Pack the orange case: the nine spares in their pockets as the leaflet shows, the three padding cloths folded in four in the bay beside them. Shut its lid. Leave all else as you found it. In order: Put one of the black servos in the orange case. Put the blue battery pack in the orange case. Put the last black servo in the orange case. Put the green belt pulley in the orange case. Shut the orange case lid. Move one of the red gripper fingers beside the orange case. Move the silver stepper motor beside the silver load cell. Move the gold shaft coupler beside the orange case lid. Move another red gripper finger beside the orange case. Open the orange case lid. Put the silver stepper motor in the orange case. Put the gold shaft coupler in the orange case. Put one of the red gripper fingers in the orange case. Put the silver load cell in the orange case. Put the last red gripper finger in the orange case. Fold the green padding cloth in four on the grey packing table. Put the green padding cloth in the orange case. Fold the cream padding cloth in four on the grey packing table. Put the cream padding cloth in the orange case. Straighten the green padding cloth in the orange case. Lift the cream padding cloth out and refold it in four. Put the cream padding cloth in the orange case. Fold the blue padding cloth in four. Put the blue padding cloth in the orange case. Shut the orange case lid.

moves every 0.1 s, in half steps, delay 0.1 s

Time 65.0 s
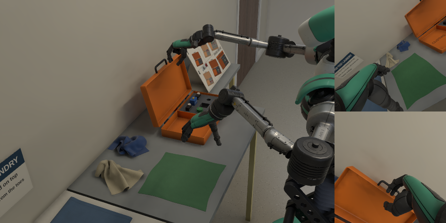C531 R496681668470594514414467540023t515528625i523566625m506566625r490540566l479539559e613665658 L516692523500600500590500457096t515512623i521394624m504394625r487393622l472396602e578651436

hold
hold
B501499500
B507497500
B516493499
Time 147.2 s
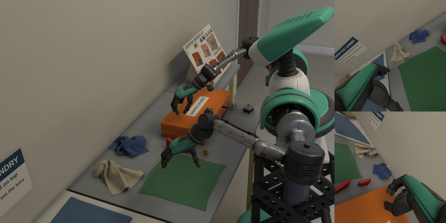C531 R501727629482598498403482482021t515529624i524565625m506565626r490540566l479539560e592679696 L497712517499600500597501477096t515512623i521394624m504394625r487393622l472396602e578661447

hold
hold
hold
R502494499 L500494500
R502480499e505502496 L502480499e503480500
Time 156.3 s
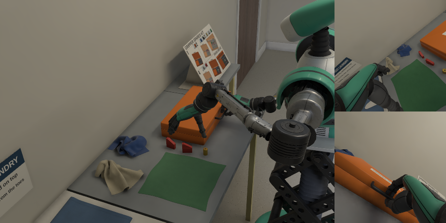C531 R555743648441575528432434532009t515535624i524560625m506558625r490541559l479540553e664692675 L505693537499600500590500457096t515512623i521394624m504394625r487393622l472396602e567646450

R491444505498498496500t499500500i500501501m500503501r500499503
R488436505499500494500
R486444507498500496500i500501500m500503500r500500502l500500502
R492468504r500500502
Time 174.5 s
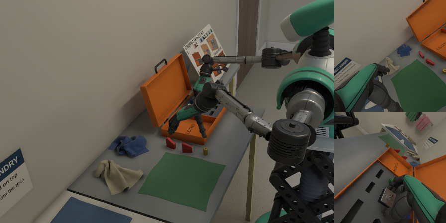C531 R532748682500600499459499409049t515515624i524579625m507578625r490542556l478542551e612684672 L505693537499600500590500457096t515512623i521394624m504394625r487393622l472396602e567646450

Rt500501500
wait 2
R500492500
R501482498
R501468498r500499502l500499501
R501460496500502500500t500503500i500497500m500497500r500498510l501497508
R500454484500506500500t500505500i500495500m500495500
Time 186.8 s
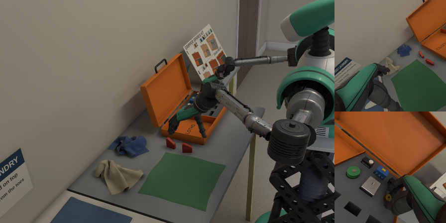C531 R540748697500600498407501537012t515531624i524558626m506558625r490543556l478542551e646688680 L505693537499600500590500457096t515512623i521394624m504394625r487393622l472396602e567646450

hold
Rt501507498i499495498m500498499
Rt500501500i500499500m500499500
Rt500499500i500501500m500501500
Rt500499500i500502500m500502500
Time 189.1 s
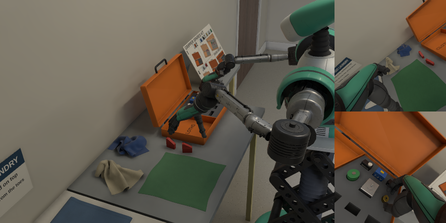C531 R540743696500600498407501537029t515525625i524569625m506569625r490540566l479539560e646686681 L505693537499600500590500457096t515512623i521394624m504394625r487393622l472396602e567646450

R487466460500478500500
R482478446501470498500
R479490435501466498500
R477496428500462500500
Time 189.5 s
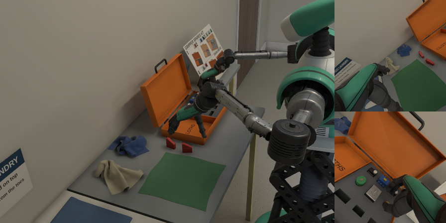C531 R537735689500600498403501524029t515525625i524569625m506569625r490540566l479539560e645685681 L505692537499600500590500457096t515512623i521394624m504394625r487393622l472396602e567646450

R475500424499460502500
R475500424500460500500
R476500425500462500500
R475500427500462500500e464506490
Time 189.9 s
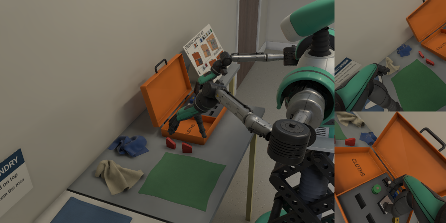C531 R532735674501600499400501498029t515525625i524569625m506569625r490540566l479539560e640687680 L505693537499600500590500457096t515512623i521394624m504394625r487393622l472396602e567646450

R476500425500460500500
R475498427500460500500
R476500425500460500500
R476500425499460502500
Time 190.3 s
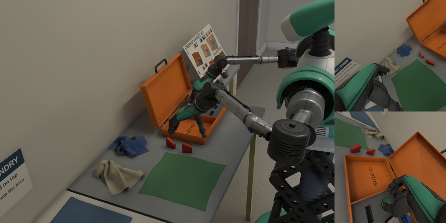C531 R527735659501600499404501470029t515525625i524569625m506569625r490540566l479539560e632689677 L505692537499600500590501457096t515512623i521394624m504394625r487393622l472396602e567646450

R476498425499462502500
R476500425500462500500
R474500426500460500500
R474498426500460500500
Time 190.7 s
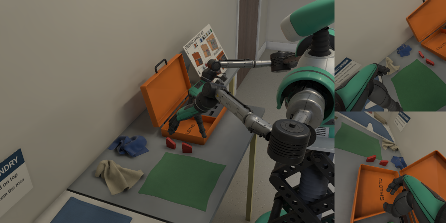C531 R522735644501600499416500446029t515525625i524569625m506569625r490540566l479539560e622691673 L505693537499600500590500457096t515512623i521394624m504394625r487393622l472396602e567646450

R476498425500462500500
R476500425500462500500
R476500425500460500500
R476500425500460500500
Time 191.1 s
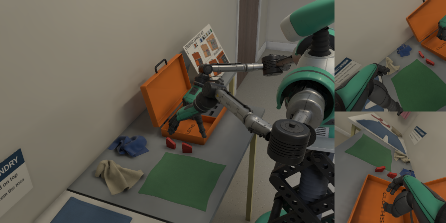C531 R516735629502600499434500425029t515525625i524569625m506569625r490540566l479539560e611692666 L505693537499600500590500457096t515512623i521394624m504394625r487393622l472396602e567646450

R476498425500460500500
R475498424502462501500
R474498426500462503500
R476500425500462500500
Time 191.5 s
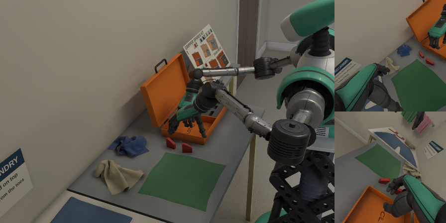C531 R511735614502600500458500409029t515525625i524569625m506569625r490540566l479539560e598690656 L505693537499600500590500457096t515512623i521394624m504394625r487393622l472396602e567646450

R477502428500462500500
R478506432500466500500
R482512443500472500500
R488514456500480500500e469472450
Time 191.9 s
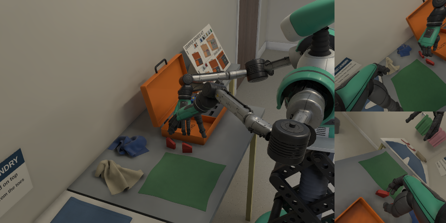C531 R506736600502600500483500402029t515525625i524569625m506569625r490540566l479539560e587685642 L505693537499600500590500457096t515512623i521394624m504394625r487393622l472396602e567646450

R492514472502488501500e480478471
R495512488e490488487
R498508496499498502500e497496495
hold
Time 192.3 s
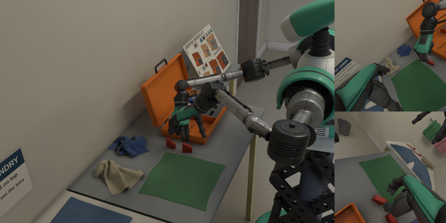C531 R504739593502600501493501400029t515525625i524569625m506569625r490540566l479539560e582681634 L505693536499600500590500457096t515512623i521394624m504394625r487393622l472396602e567646450

R500500500
hold
hold
R500504500
R500510500
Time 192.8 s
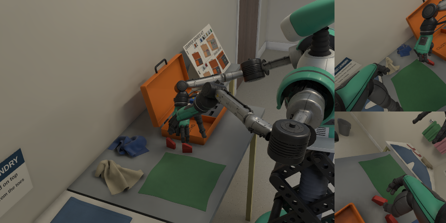C531 R504739593501600500493500400029t515525625i524569625m506569625r490540566l479539560e582681634 L505693537499600500590500457096t515512623i521394624m504394625r487393622l472396602e567646450

R500518500
R501526498e498498496
R501530498e497496495
R502532501e496496492
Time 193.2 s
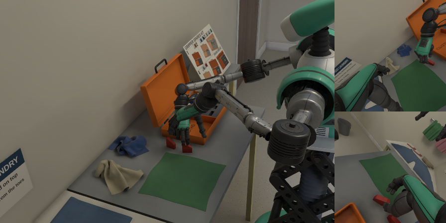C531 R504743593501600500493500400029t515525625i524569625m506569625r490540566l479539560e582681633 L505693537499600500590500457096t515512623i521394624m504394625r487393622l472396602e567646450

R501530498e497498487
R500528500e497500487
R500522500e496500489
R500516500
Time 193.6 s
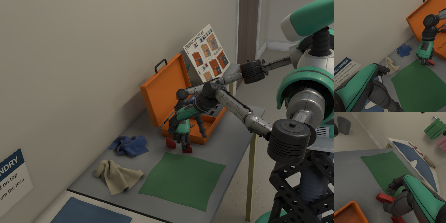C531 R504750593501600500493500400029t515525625i524569625m506569625r490540566l479539560e581681631 L505693537499600500590500457096t515512623i521394624m504394625r487393622l472396602e567646450

hold
hold
hold
Rt500503500i500498500m500497500
Rt500506500i500496500m500495500
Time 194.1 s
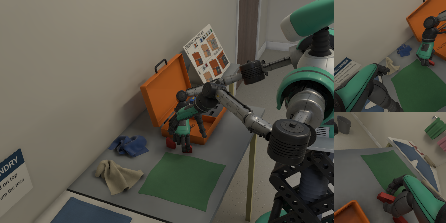C531 R504751593501600500493500400029t515525625i524569625m506569625r490540566l479539560e581681630 L505692537499600500590500457096t515512623i521394624m504394625r487393622l472396602e567646450

Rm500495500
Rt500505500i500496500m500495500
Rt500505500i500496500m500495500
Rt500505500i500496500m500495500
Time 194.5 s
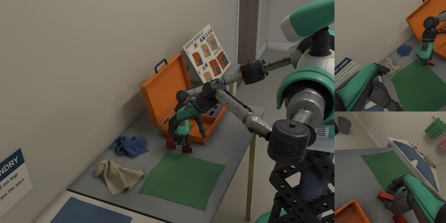C531 R504751593501600500493500400017t515531625i524564625m506563625r490540566l479539560e581681630 L505693537499600500590500457096t515512623i521394624m504394625r487393622l472396602e567646450

Rt500505500i500496500m500495500
Rt500501500i500496501m500499500
Rt500500499i500496500
Rt500506498i499499499m500497498
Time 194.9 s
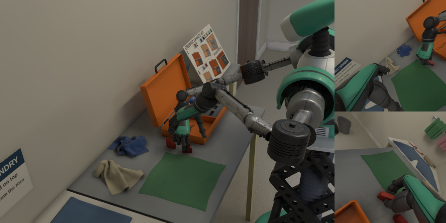C531 R504751593501600500493500400012t515533625i524560626m506560626r490540566l479539560e581681630 L505693537499600500590500457096t515512623i521394624m504394625r487393622l472396602e567646450

Rt501513496i499498498m500494497r500500498l500500498
Rt502518495i499496498m500492497r500500497l500500497
Rt501516495i499494498
Rr500500497l501500497
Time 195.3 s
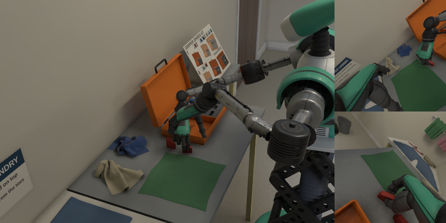C531 R504751593501600500493500400009t516536624i524561625m507559626r490540564l479539558e581681630 L505693537499600500590500457096t515512623i521394624m504394625r487393622l472396602e567646450

Rm499491496r500500497
Ri499493498l501501498
Rr500500497l500500498
hold
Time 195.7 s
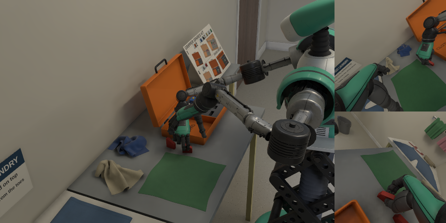C531 R504751593501600500493500400009t516536624i523561625m506559626r490540561l479540555e581681630 L505693537499600500590500457096t515512623i521394624m504394625r487393622l472396602e567646450

Rr500501497l500500498
hold
R500496500
R500488500r499501498l500501499
R502476501
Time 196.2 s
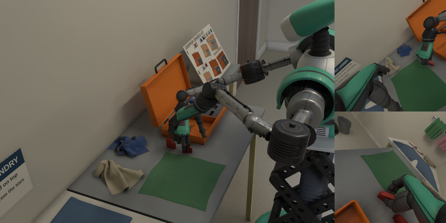C531 R504751593501600500493500400009t516536624i524561625m506559626r491541558l479540553e581681630 L505693537499600500590500457096t515512623i521394624m504394625r487393622l472396602e567646450

R502462501
R502450501r500502499l500501499e501480533
R502442501500502500500
R505442509500506500500
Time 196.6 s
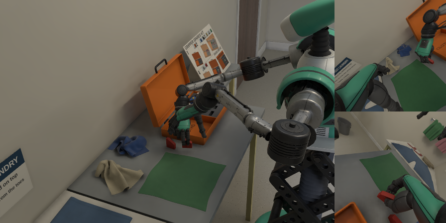C531 R504743593501600500493500400009t516536624i524561625m506559626r490542556l478541551e581679634 L505692537499600500590500457096t515512623i521394624m504394625r487393622l472396602e567646450

R512450520500512500500
R519464537500520500500
R526480550500526500500
R531490560500532500500
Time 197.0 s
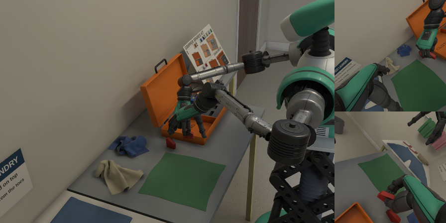C531 R507734598500600501483501402009t516536624i524561625m506559626r490543556l478542551e585677646 L505693536500600500590500457096t515512623i521394624m504394625r487393622l472396602e567646450

R534496565497536500500
R534498568499538502500e564498580
R536500569500540500500e565492572
R534498568500540500500e565490565
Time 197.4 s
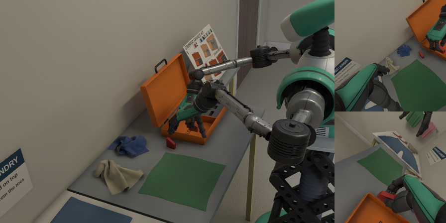C531 R514733611500600500459500409009t516536624i524561625m506559626r490543556l478542551e597678662 L505692537499600500590500457096t515512623i521394624m504394625r487393622l472396602e567646450

R536500569500538500500
R534500568500538500500
R534498568500538500500
R534498568500538500500t500514496
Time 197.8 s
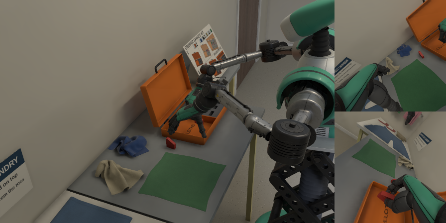C531 R521733625500600501435500424009t516536624i524561625m506559626r490543556l478542551e610676674 L505693537500600500590500457096t515512623i521394624m504394625r487393622l472396602e567646450

R536498569500538500500
R536500569500538500500
R534500568500538500500
R533500569500540500500e560480524
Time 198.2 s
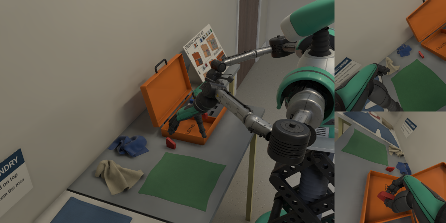C531 R528733639499600501417500444009t515535625i523560625m506559625r490543556l478542551e624674682 L505693537499600500590500457096t515512623i521394624m504394625r487393622l472396602e567646450

R534500568502540501500
R534498568502538501500
R534498568500538500500
R533498569500538500500
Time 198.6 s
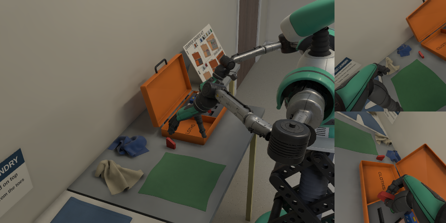C531 R535732653499600502405500468009t515535625i523560625m506559625r490543556l478542551e636671686 L505693537500600500590500457096t515512623i521394624m504394625r487393622l472396602e567646450

R534500568500538500500
R534498568502538501500
R536500569502540501500
R534500568502540501500
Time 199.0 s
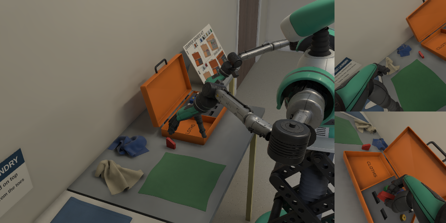C531 R542732667499600502400499495009t515535625i523560625m506559625r490543556l478542551e647668687 L505693537499600500590500457096t515512623i521394624m504394625r487393622l472396602e567646450

R534500568500538500500
R533500567500536500500
R533502564500534500500
R529510556500530500500
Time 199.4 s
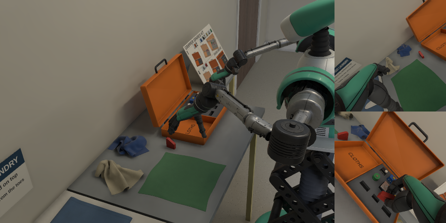C531 R550732680499600503402498522009t515535625i523560625m506559625r490543556l478542551e655665687 L505692537499600500590500457096t515512623i521394624m504394625r487393622l472396602e567646450

R521518546502524501500
R516526534502514501500
R510530522500506500500
R507526514500502500500
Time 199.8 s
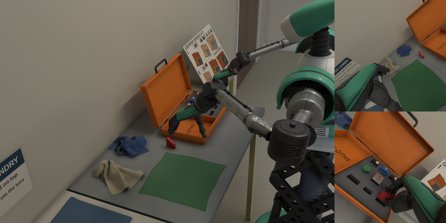C531 R554737689499600503406498535009t515535625i523560625m506559625r490543556l478542551e659664687 L505692537499600500590500457096t515512623i521394624m504394625r487393622l472396602e567646450

R504520508
R503512503t500514495m500493497
hold
R500500500
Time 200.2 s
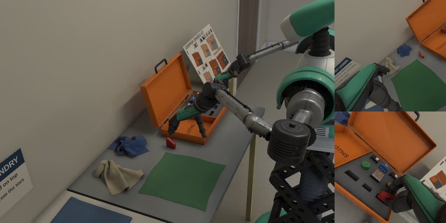C531 R555740690499600503407498536009t515535625i523560625m506559626r490543556l478542551e659665687 L505693537499600500590500457096t515512623i521394624m504394625r487393622l472396602e567646450

hold
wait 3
R500502500
R498504499497502500500
R497508500
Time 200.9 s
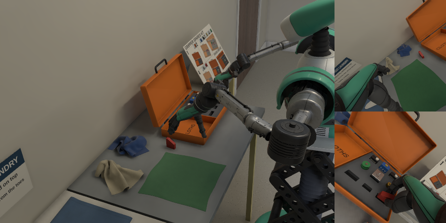C531 R555740690499600503407498536009t515535625i524560625m507559626r490543556l478542551e659665687 L505693537499600500590500457096t515512623i521394624m504394625r487393622l472396602e567646450

R499508502497504500500
R499510502
R500512500
R500512500
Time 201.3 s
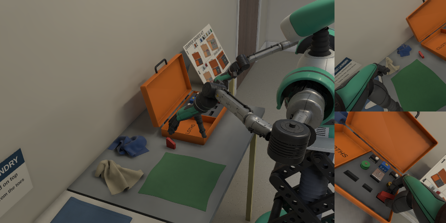C531 R554742691499600502407498538009t515535625i524560625m507559626r490543556l478542551e658666687 L505693537499600500590500457096t515512623i521394624m504394625r487393622l472396602e567646450

R500512500
R500512500
R500512500
R500510500
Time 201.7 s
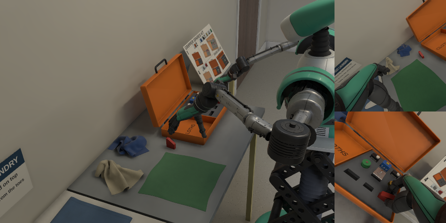C531 R554745690499600501407498538009t515535625i523560625m507559626r490543556l478542551e657667687 L505692537499600500590500457096t515512623i521394624m504394625r487393622l472396602e567646450

R500510500
R500510500e494498501
R500508500
hold
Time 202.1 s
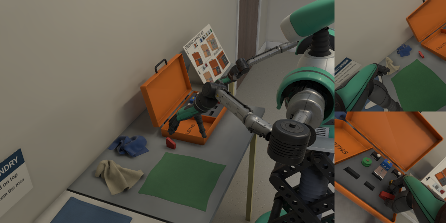C531 R554747690499600501407498538009t515535625i523560625m507559626r490543556l478542551e657668687 L505692537499600500590500457096t515512623i521394624m504394625r487393622l472396602e567646450

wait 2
Rt501509497i500496499m499495498
Rt500502500i500499500m500499500
Rt500499500i500501500m500501500
Rt500499500i500502500m500502500
Rt500498500i500502500m500502500
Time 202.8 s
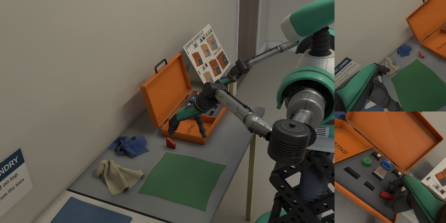C531 R554747690499600502407498538012t515534625i524561625m507560626r490543556l478542551e656667687 L505693537499600500590500457096t515512623i521394624m504394625r487393622l472396602e567646450

R500502500t500498500i500503500m500503500
Rt500494500i500505500m500505500r500499502l500499501
R500500500i500504500r500496504l500499504
Rt500495499i500501500r500499505l500499503
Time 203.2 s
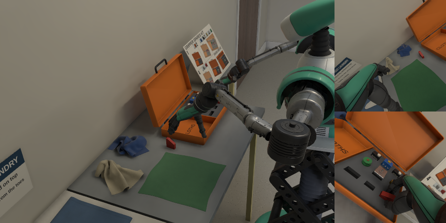C531 R554748690499600502407498538019t515530625i524565625m507564626r490543557l478541552e656667687 L505693537499600500590500457096t515512623i521394624m504394625r487393622l472396602e567646450

Rt500497499r500499503l501499505
Rr500501505l500500503
Rt500500501l500500503
Rt500501500l500500502
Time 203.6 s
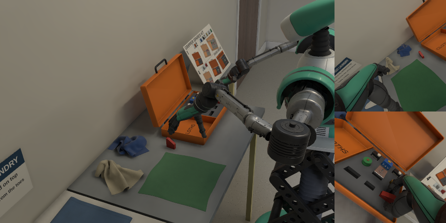C531 R554748691499600502407498538024t515527624i524565625m506566626r490541562l478540557e656667687 L505693537499600500590500457096t515512623i521394624m504394625r487393622l472396602e567646450

Rt500501500r500500502
Rt500501500
Rr500499501l501500501
R500494500r500499501
R501486498l501499501
R503474500
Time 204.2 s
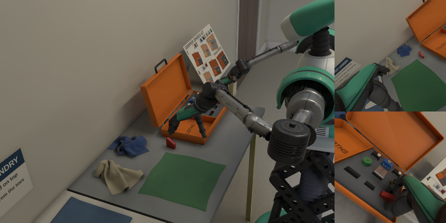C531 R554747690499600501407498538023t515528624i524565625m506566626r490541566l479540559e656667687 L505693537499600500590500457096t515512623i521394624m504394625r487393622l472396602e567646450

R503462500500502500500t500501500m500499500
R508456496499506502500
R516456493500512503500
R527468486502520504500
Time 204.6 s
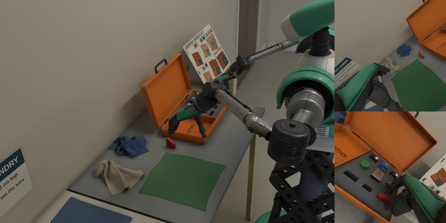C531 R555741690498600501408498539022t515528625i524565625m506566626r490540566l479539559e659665687 L505693537499600500590500457096t515512623i521394624m504394625r487393622l472396602e567646450

R538480482503528503500
R544492479503532505500
R546498479503534505500
R546504479503534505500
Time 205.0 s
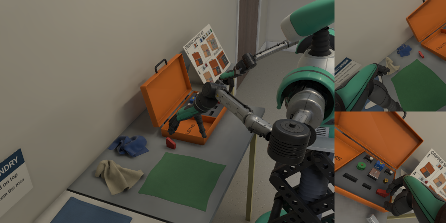C531 R562736687496600504417494555022t515529624i524565625m506565626r490540566l479539559e664662686 L505693537499600500590500457096t515512623i521394624m504394625r487393622l472396602e567646450

R544510479503532505500
R535516483503524505500
R526520488502516501500
R516520493500508500500
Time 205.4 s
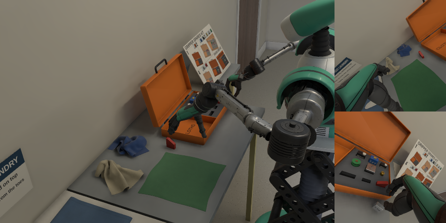C531 R570738683493599508430489571022t515529624i524565625m506565626r490540566l479539559e667661685 L505693537499600500590500457096t515512623i521394624m504394625r487393622l472396602e567646450

R508520496
R503512497
hold
R500500500
